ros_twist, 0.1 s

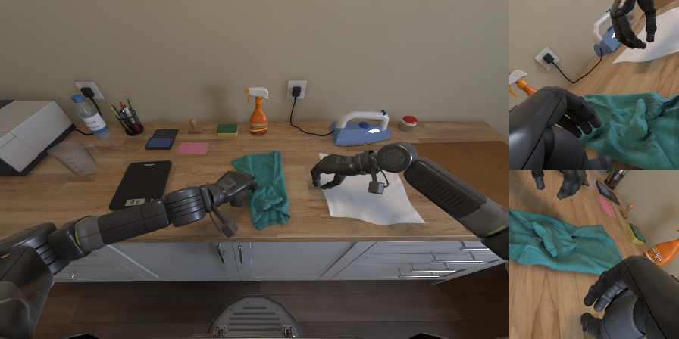R 448 -218 988, 7 12 -99, 50 86 14, 8, tips 16 36 123, 21 59 125, 4 60 125, -13 62 122, -28 64 109. L 402 23 993, 29 -24 -93, -71 59 -37, 35, tips 15 -22 124, 21 -72 125, 4 -72 125, -12 -73 122, -27 -75 109. Base. Head 0 48. Camera 70 -1 1480, 67 0 -74, 0 -100 0

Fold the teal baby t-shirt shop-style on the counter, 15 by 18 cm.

right_twist: {linear: {x: 0.000, y: 0.000, z: 0.000}, angular: {x: 0.00, y: 0.00, z: 0.00}}
right_gripper: {position: 0.014}
right_thumb: {thumb_x: 0.000, thumb_y: 0.000, thumb_z: 0.000}
right_index: {index_x: 0.000, index_y: 0.000, index_z: 0.000}
right_middle: {middle_x: 0.000, middle_y: 0.000, middle_z: 0.000}
right_ring: {ring_x: 0.000, ring_y: 0.000, ring_z: 0.000}
right_little: {little_x: 0.000, little_y: 0.000, little_z: 0.000}
left_twist: {linear: {x: 0.000, y: 0.000, z: 0.000}, angular: {x: 0.00, y: 0.00, z: 0.00}}
left_gripper: {position: 0.035}
left_thumb: {thumb_x: 0.000, thumb_y: 0.000, thumb_z: 0.000}
left_index: {index_x: 0.000, index_y: 0.000, index_z: 0.000}
left_middle: {middle_x: 0.000, middle_y: 0.000, middle_z: 0.000}
left_ring: {ring_x: 0.000, ring_y: 0.000, ring_z: 0.000}
left_little: {little_x: 0.000, little_y: 0.000, little_z: 0.000}
cmd_vel: {linear: {x: 0.000, y: 0.000}, angular: {z: 0.00}}
head: {pan: 0.00, tilt: 0.00}
